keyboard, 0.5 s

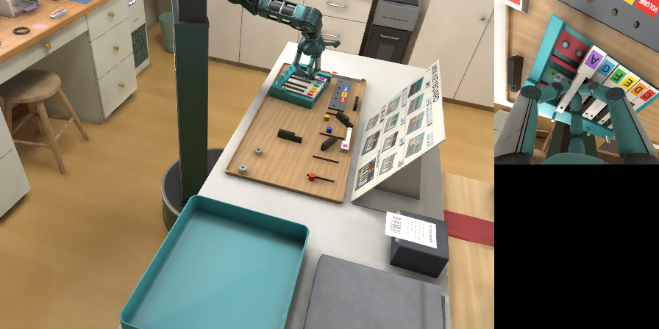R 275 735 1387, 2 100 3, -44 3 -90, 13, tips 0 -22 152, 10 6 149, -10 6 149. Base. Camera 1575, 5 65 76, 100 -7 0

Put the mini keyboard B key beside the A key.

> z12 thumb 0 -1 1 index 6 4 2 middle -7 4 2
